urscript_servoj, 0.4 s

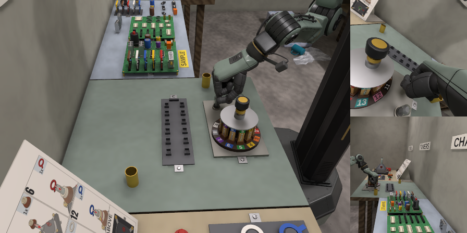R joints -54 -10 118 -27 -83 46, 378 272 38, 0 0 -100, 100 9 0, 0, tips 44 77 122, 27 50 77, 7 48 77, -14 45 71. Torso joints 670. Camera 454 967 572, 9 -74 -66, -99 -12 1
servoj([-0.9401, -0.1797, 2.0672, -0.4746, -1.4442, 0.8056])
rq_move(255)
set_thumb([0.044, 0.077, 0.122])
set_index([0.027, 0.050, 0.077])
set_middle([0.007, 0.048, 0.077])
set_ring([-0.014, 0.045, 0.071])
set_torso([0.670])

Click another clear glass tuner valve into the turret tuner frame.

servoj([-0.9394, -0.1861, 2.0432, -0.4762, -1.4172, 0.8190])
set_thumb([0.043, 0.078, 0.122])
set_ring([-0.013, 0.045, 0.071])
